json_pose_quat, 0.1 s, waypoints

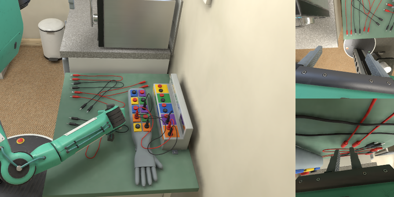R 536 41 35, -26 72 -64, -94 -35 -2, 25. L 321 329 411, 0 0 -100, 0 -100 0, 110. Camera 731 -821 931, -3 74 -67, 99 12 10
{"right": {"position": [0.536, 0.041, 0.035], "rotation": [0.248, -0.746, 0.515, 0.343], "gripper": 0.025}, "left": {"position": [0.321, 0.329, 0.411], "rotation": [0.001, 1.000, 0.000, -0.001], "gripper": 0.110}}

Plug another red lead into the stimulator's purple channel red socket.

{"right": {"position": [0.532, 0.046, 0.016], "rotation": [0.249, -0.744, 0.518, 0.343]}, "left": {"position": [0.321, 0.328, 0.411], "rotation": [0.000, 1.000, 0.000, 0.000]}}
